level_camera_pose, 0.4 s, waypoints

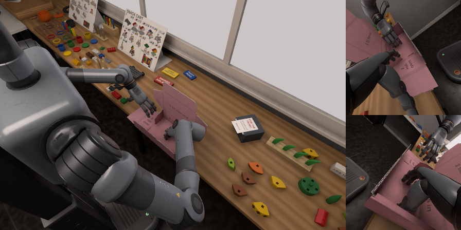R 3 892 522, 0 100 2, -73 -1 69, 76, tips 17 1 124, 28 93 125, 6 93 125, -17 93 121. L -190 845 715, -5 100 7, -79 -8 61, 96, tips 17 37 106, 32 -130 106, 6 -131 107, -21 -132 103. Base. Camera 1710, 0 79 62, 100 0 0
R501723380500600502427499569076t500500500i500500500m500500500r500500500 L452711429495600507421492561096t500500500i500500500m500500500r500500500 B500500500

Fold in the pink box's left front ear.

R501725380501600500428501569077t501499500m500501501 L432711429493600505417491555096r500501501
